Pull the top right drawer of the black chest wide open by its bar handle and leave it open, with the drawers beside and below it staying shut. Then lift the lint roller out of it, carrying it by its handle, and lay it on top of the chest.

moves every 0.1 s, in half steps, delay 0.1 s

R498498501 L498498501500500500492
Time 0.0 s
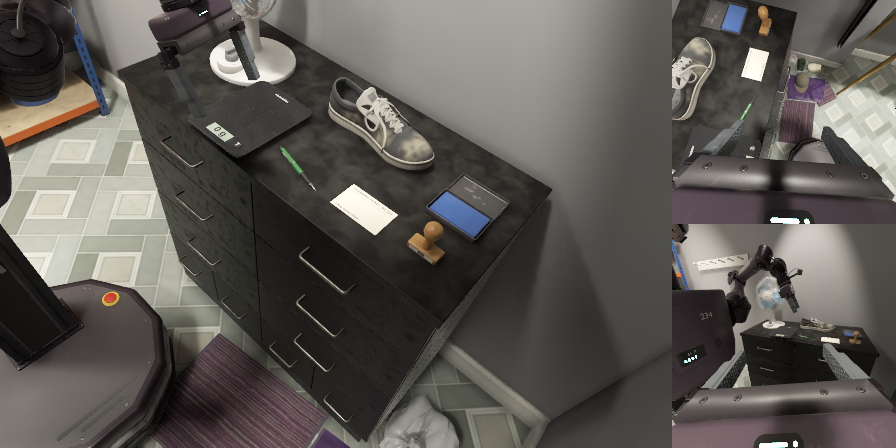C550 R414596288534507594594494467110e315614241 L470602392537590477446501416110e400563464

L513510490498508494500
L533528474493520488481
R498500501 L551544462489532480500
L561552454486538476472
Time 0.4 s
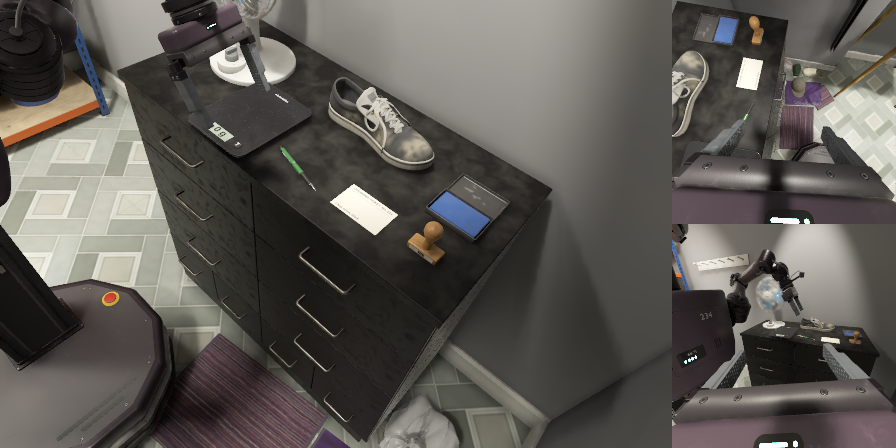C550 R414596288534507594594494467110e315614241 L475607388540587470438502422101e402566466

L563554450486542473500
L561554449486542473489
L557556447486542473500
L556560448485542471490
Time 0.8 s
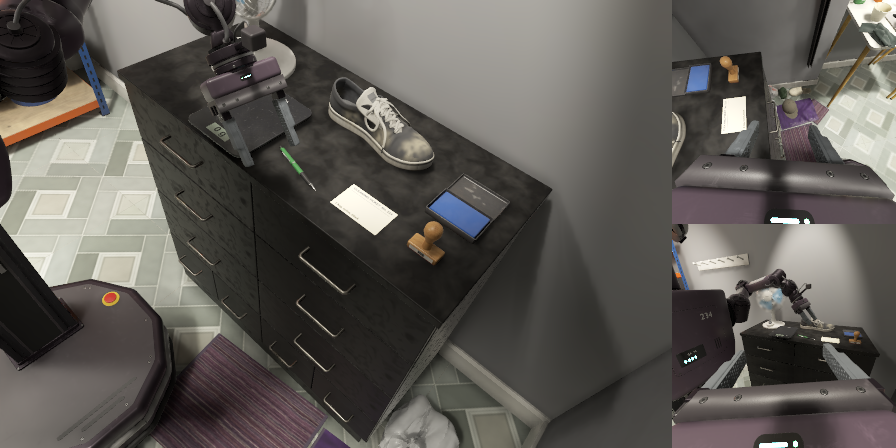C550 R414596288534507594594494467110e315614241 L489619377542575449417508444070e409576468

L550566453490532472500
L546572458499518473489
L533582464510500471500
L516588475522480473489
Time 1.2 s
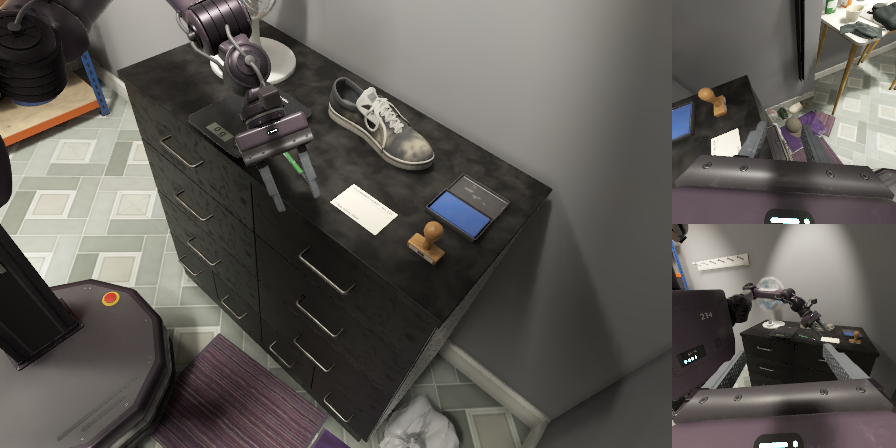C550 R415596289534507594594494467110e315614241 L500635366545564437411524461049e418580467

L494590487527468473500
L479588496528464470490
L481590502528464470500
L494590505529466472500
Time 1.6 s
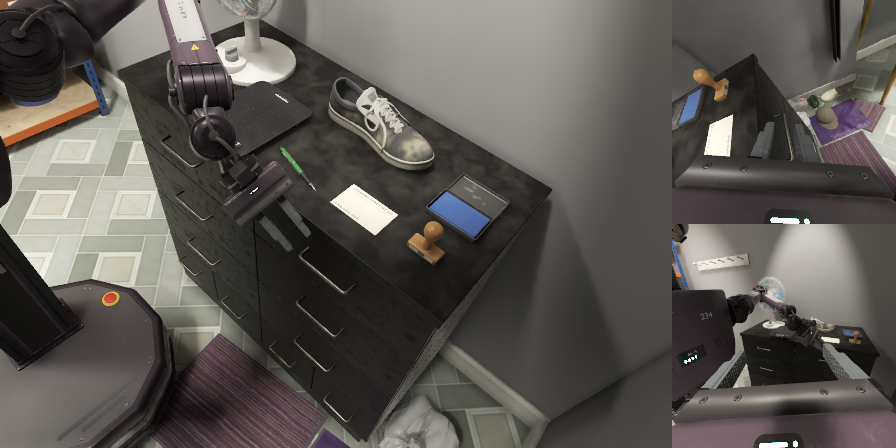C550 R414596288534507594594494467110e315614241 L499655364570561463429550450028e432584462

L503578508525470477500
L508554507518478484500
L509536505511486488500
L508526507508488491500
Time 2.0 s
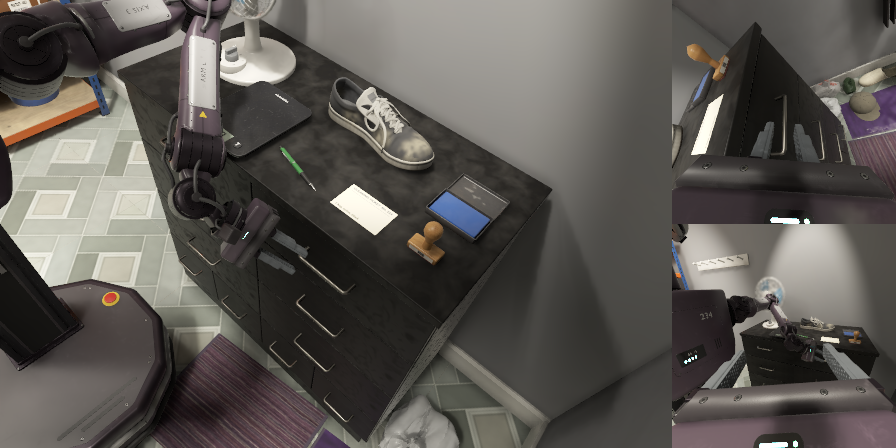C550 R415596288534507594594494467110e315614241 L500670364583554487448568447028e448597452

L505512506
hold
hold
hold
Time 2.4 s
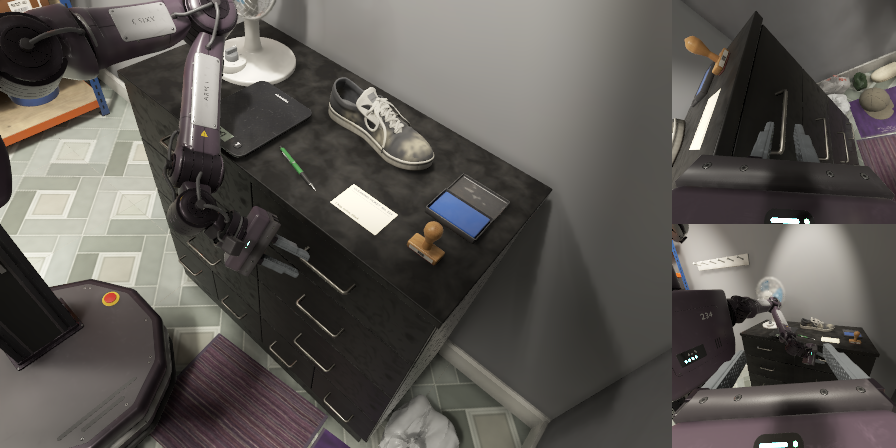C550 R414596288534507594594494467110e315614241 L502673365585552492452570447028e451602449

hold
hold
L494498499
hold
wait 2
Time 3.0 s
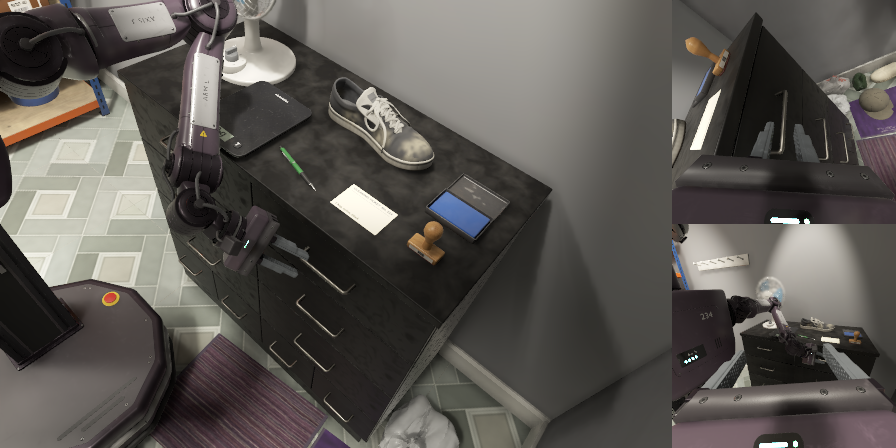C550 R414596288534507594594494467110e315614241 L501673365585552492452570447028e451602449

L517512499502500499495
L537524499502500499492
L540526499500500500500
L534524498
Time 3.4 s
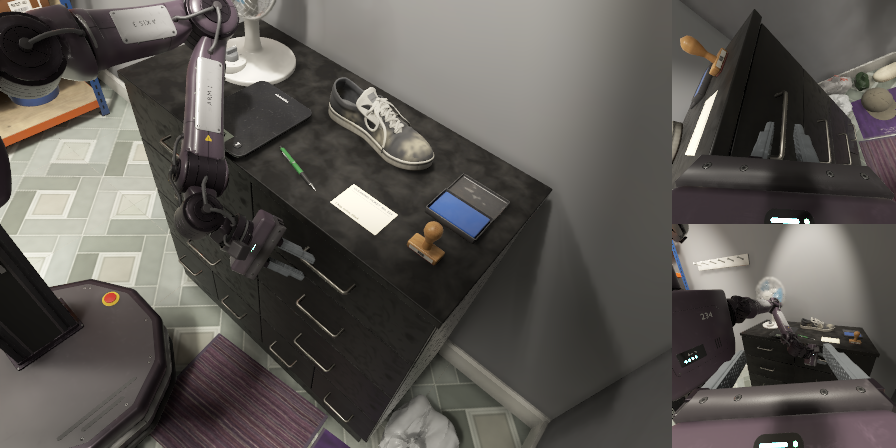C550 R414596288534507594594494467110e315614241 L505675365585551493453571448021e452603448

L527518499
L520514499
L511508501
hold
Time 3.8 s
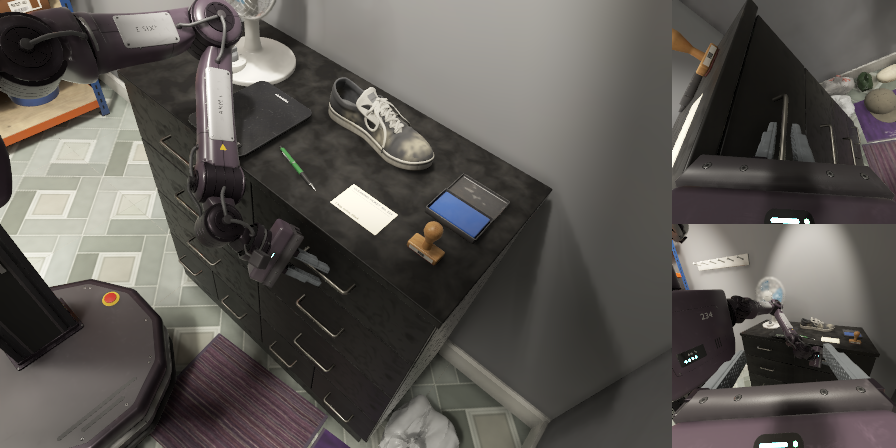C550 R414596288534507594594494467110e315614241 L512680364585552493453571448020e453606446

hold
L497498500500500500480
hold
hold
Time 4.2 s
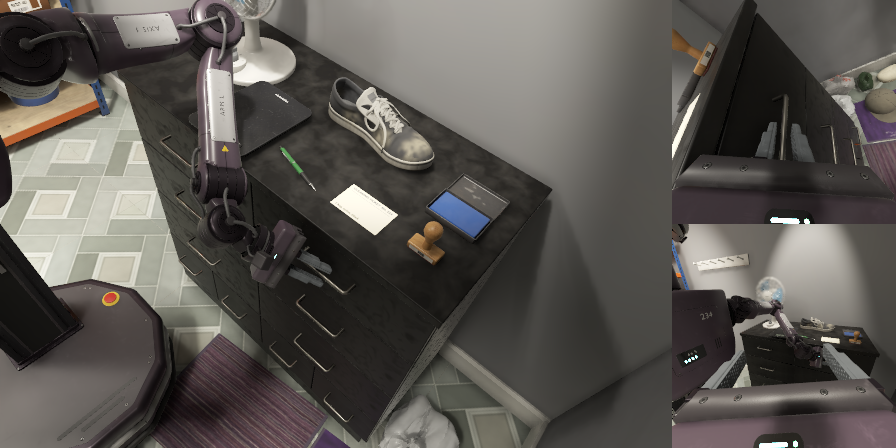C550 R414596288534507594594494467110e315614241 L513680364585552493453571448020e453606445

hold
hold
hold
hold
hold
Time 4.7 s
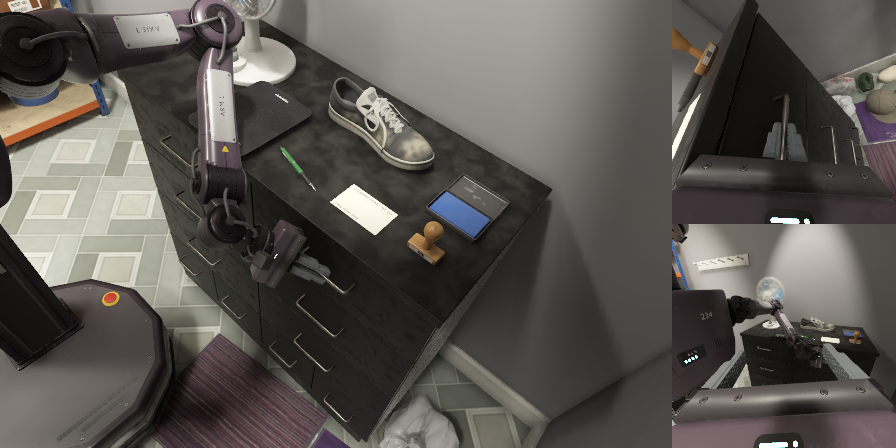C550 R414596288534507594594494467110e315614241 L513680364585551493453571447008e453606445

L486500488
L473500473
L453498450
L432500427497502502500
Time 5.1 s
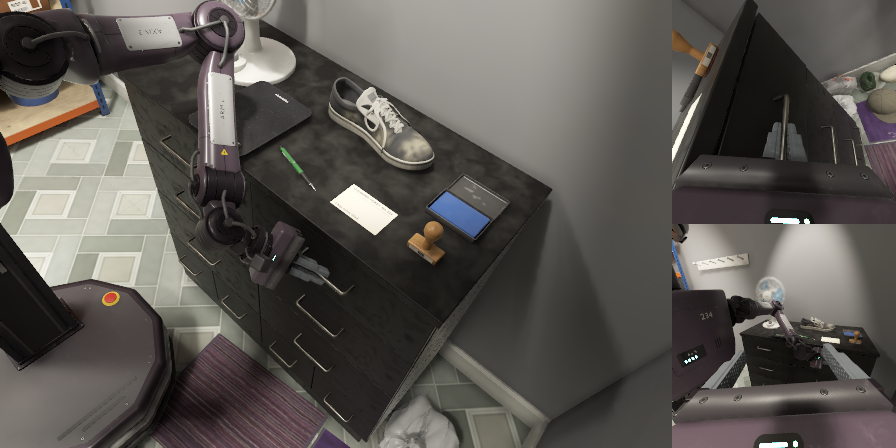C550 R415596289533507594594494467110e315614241 L512680363586551494454572448008e454607445

L413500406495504504500
L413500406495504504500
L417500408494504505500
L420500412
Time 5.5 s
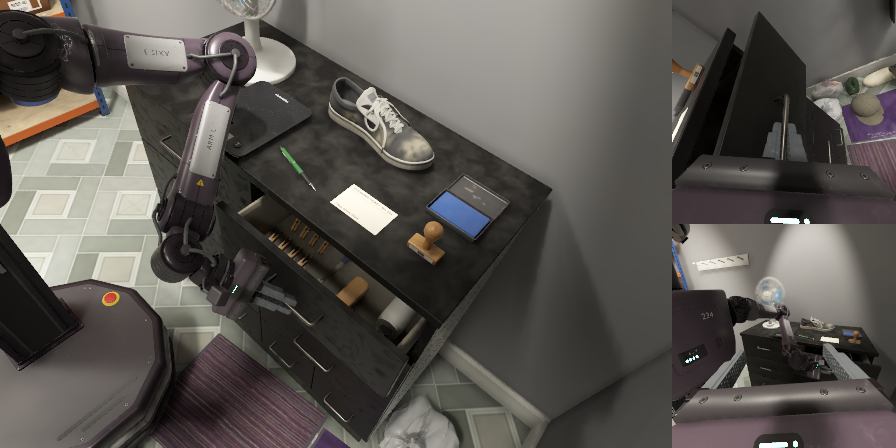C550 R414596288534507594594494466110e314614241 L496680345585552494453570446008e461614432

L420500415495504504500
R494498499 L419500414495504504500
R493498498 L416500411494504505500
L418500412
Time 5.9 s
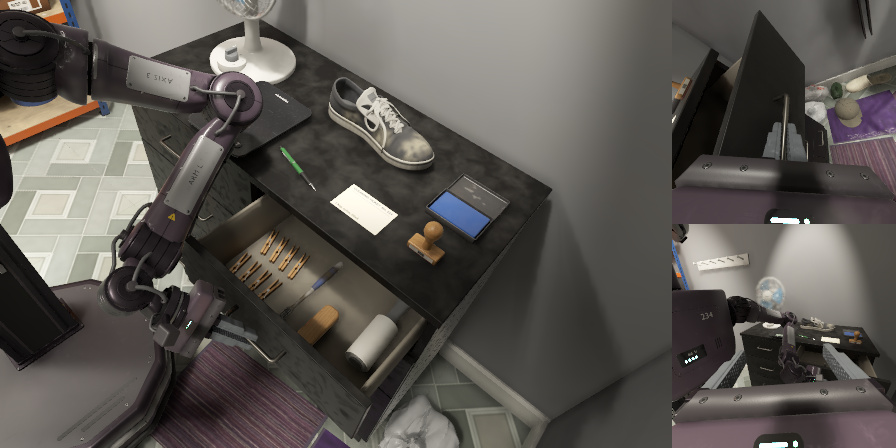C550 R415596289534507594594494467110e315614241 L481680328584554493452568445008e465622414

L428500425495504504500
L440500438
L453500453
L465500466
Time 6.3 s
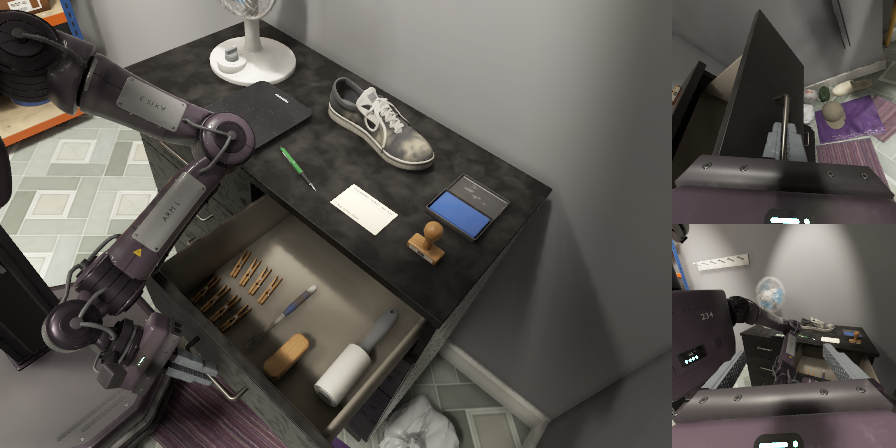C550 R414596288534507594594494467110e315614241 L468680314583555492451567444008e463630397

L478500482
hold
hold
L492500496498504501514
hold
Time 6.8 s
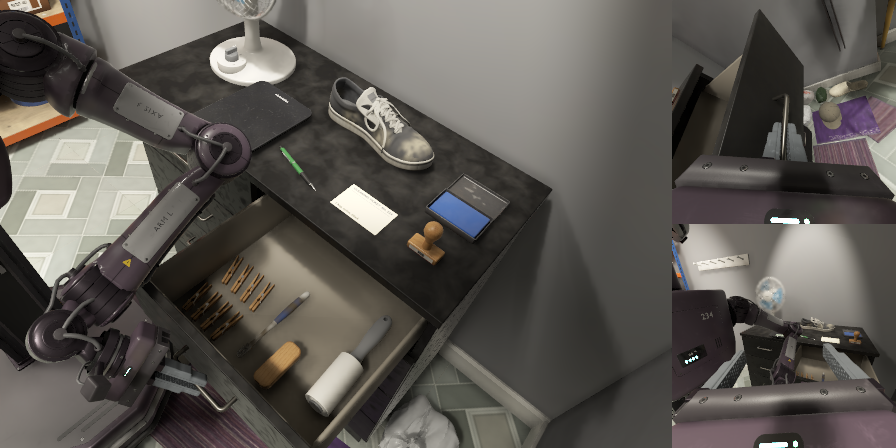C550 R414596288534507594594494467110e315614241 L465680311583555491451566444008e462632392

hold
R498500501
hold
hold
L497494502
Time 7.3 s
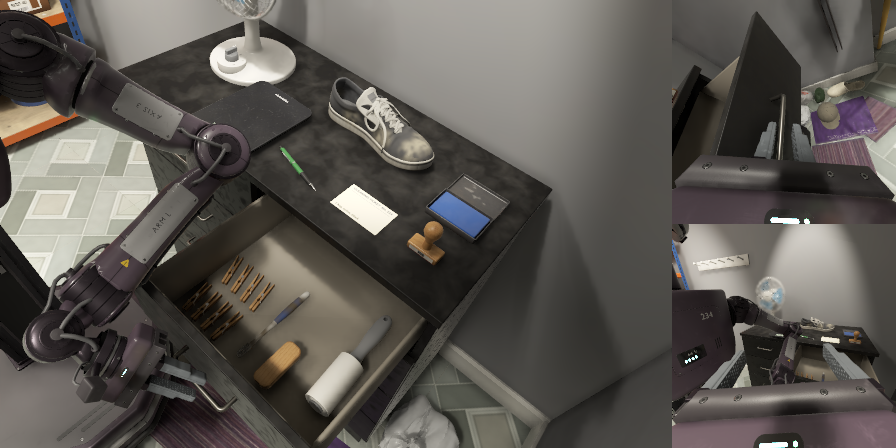C550 R414596288534507594594494467110e315614241 L464680310583555490449566444022e462632392

L481472502496504498500
R498498504 L468446498491508495500
R497498502 L474420487483518485500
L494406479475526479505e534414498
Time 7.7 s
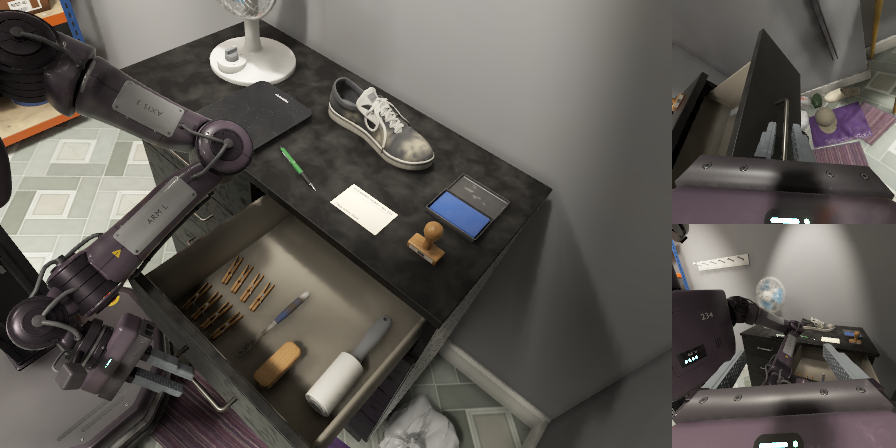C550 R414596288534507594594494467110e315614241 L459672309584552483449565444022e463630391

L529416492474528477500
L556432509477526480507
L565448525486524486500e513394574
L565456530498522494500e498412588
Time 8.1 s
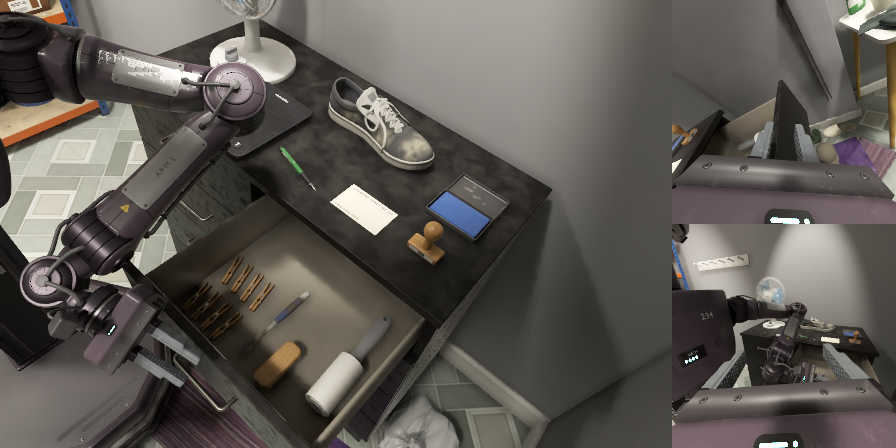C550 R414596288534507594594494467110e315614241 L467655308584533458447563443029e471607397

L566460532507522499503e488422594
L571462535521524504500
L579464542535526508500e456514634
L585466550539526510500
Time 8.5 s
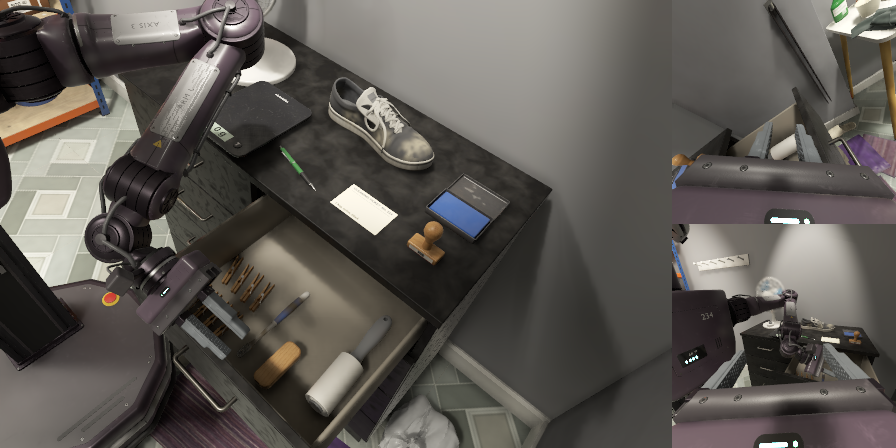C550 R414596288534507594594494467110e315614241 L482647315575538447438567460032e468590418

L588468553540524512505
L585472550538526513500
L587484548538526513500
L586504547537526511500
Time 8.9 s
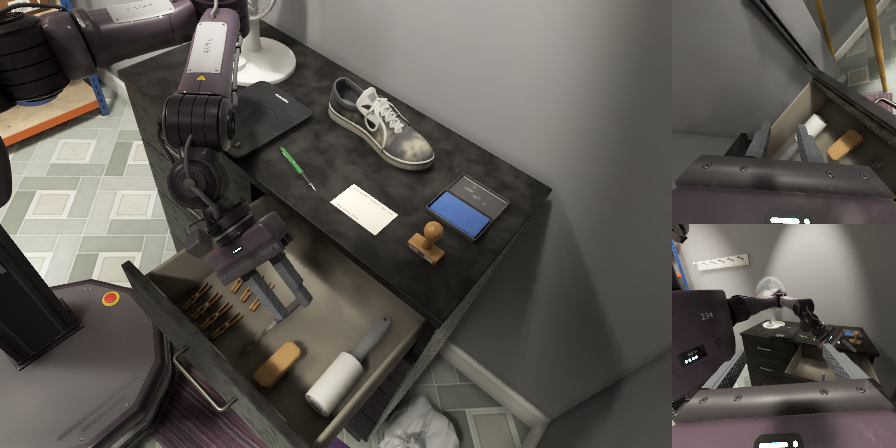C550 R414596288534507594594494467110e315614241 L502641326561560448427568494037e460592438

L584526541537526511505
L573556531539526510500
L559580522539526510503
L538594513537526511500e533490433
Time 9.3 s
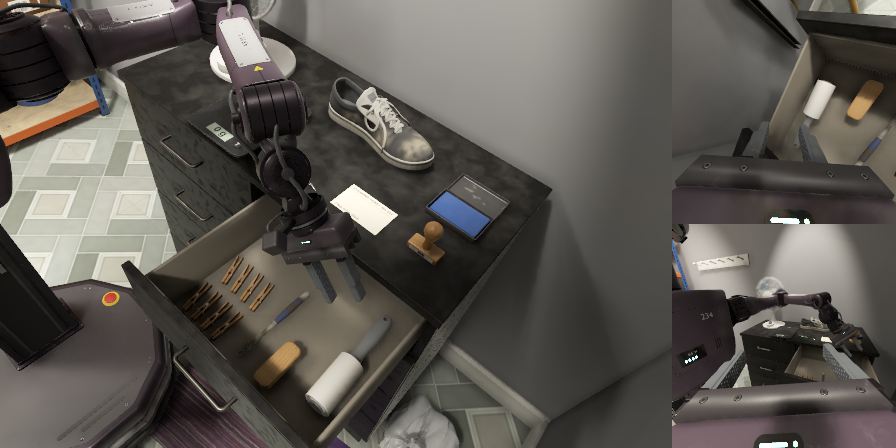C550 R414596288534507594594494467110e315614241 L520650334545579458424559528045e461591435

L523598507536526510500e533494425
L512584503531522506500e528498426
L504566499522516505500
R497498502 L500532500512508503500
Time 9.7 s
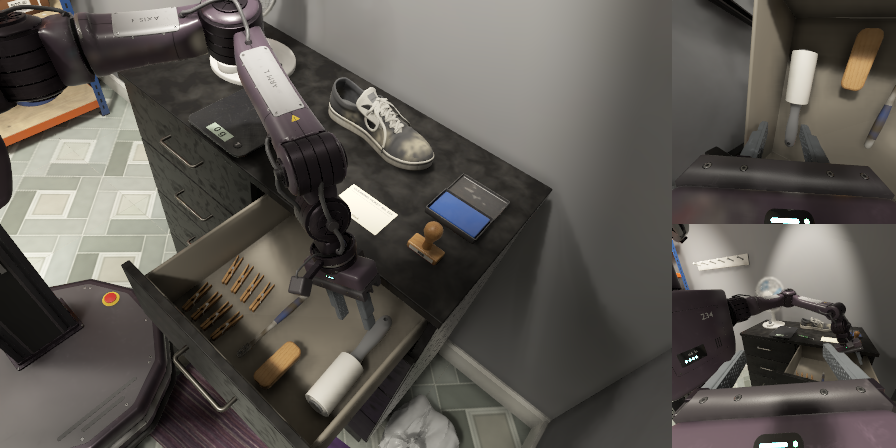C550 R414596288534507594594494467110e315614241 L526670335533590472428543554045e467589420

L498508501
hold
hold
L503522498
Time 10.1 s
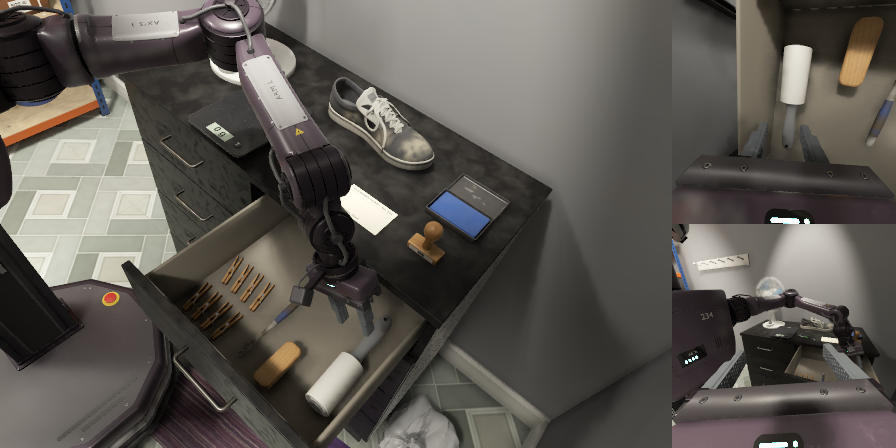C550 R414596288534507594594494467110e315614241 L526672335531591475429540558045e469590416

L512548496500498500500
L516568495
L518572494499498498500
L513566494
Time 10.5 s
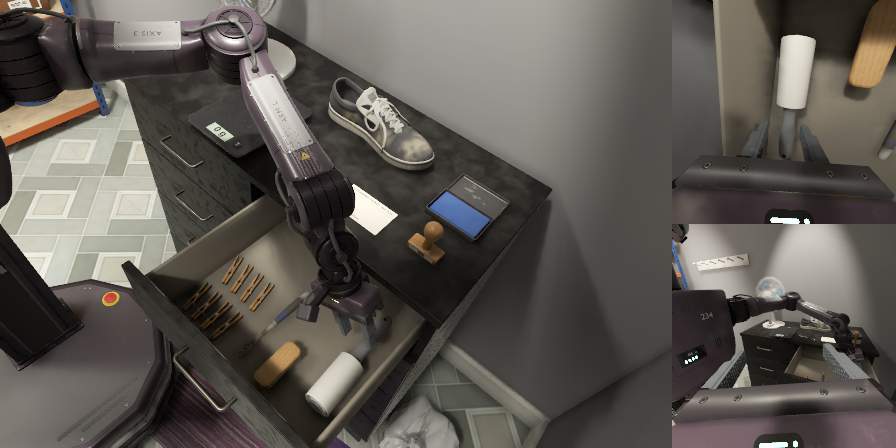C550 R414596288534507594594494467110e315614241 L529684334531592475428540557045e470593412

L509554495
L506540495
L502528496
L500514500
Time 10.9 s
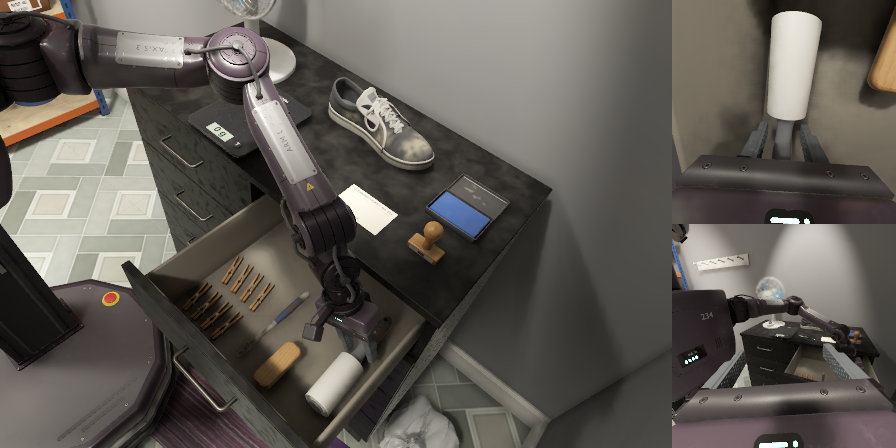C550 R414596288534507594594494467110e315614241 L531695333532591475428541556045e471598407

hold
hold
L497496500500500500460
L499496498500500500460
L500498500500500500460
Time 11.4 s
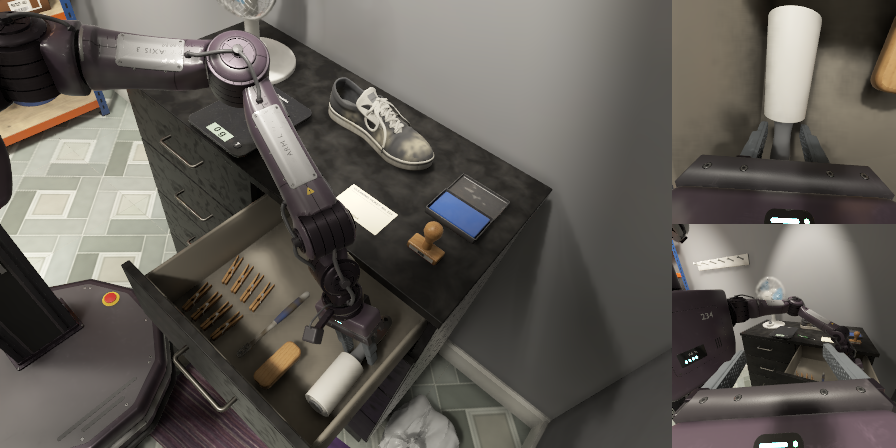C550 R414596288534507594594494467110e315614241 L531697333532591475428541556045e471599406

L498498501
hold
L498498501500500500468
hold
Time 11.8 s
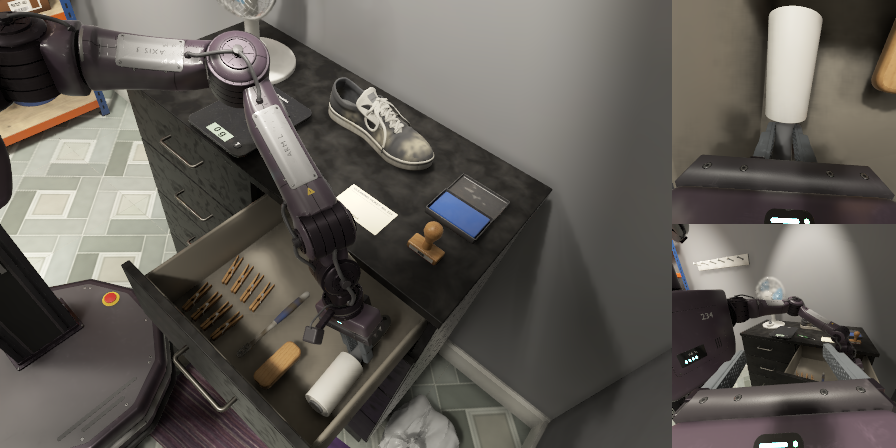C550 R414596288534507594594494467110e315614241 L531697333532591475428541556024e471599406

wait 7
L498498501
hold
hold
L495476504
L490454503
L479432493
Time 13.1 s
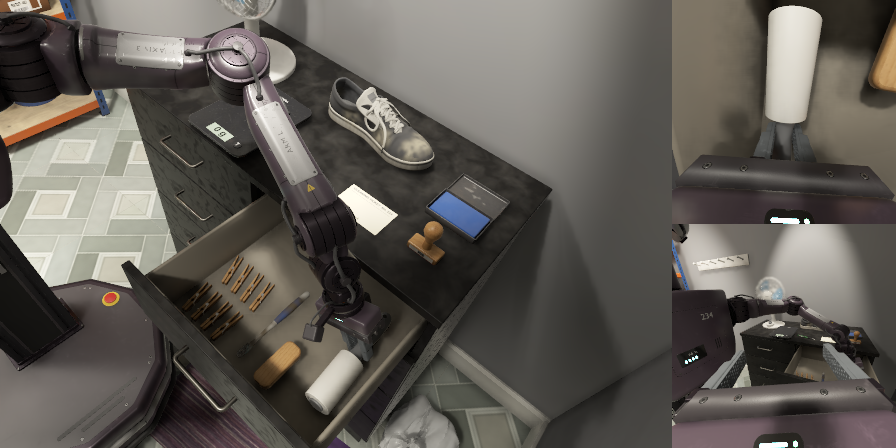C550 R415596288534507594594494467110e315614241 L531694333532591475428541557023e471599407

L472420484
L467416465
L466420453e501464476
L471416457
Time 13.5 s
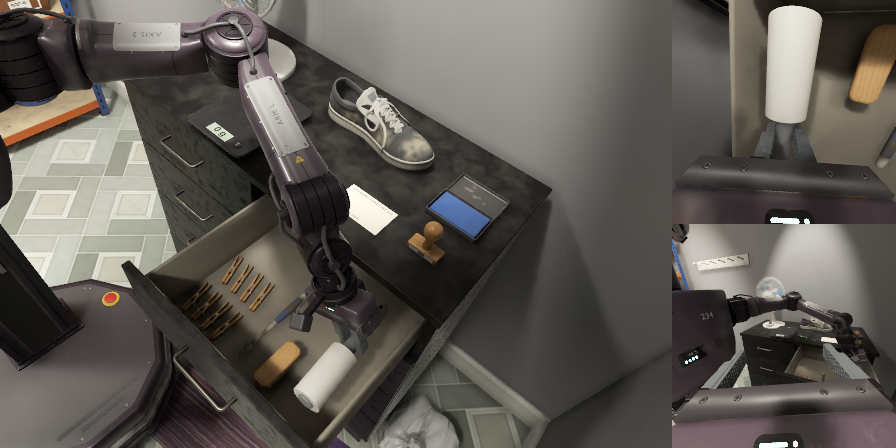C550 R414596289534507594594494467110e315614241 L525677328532591475428541556023e470593410

L478408469
L488404484
L493406495
L496420498
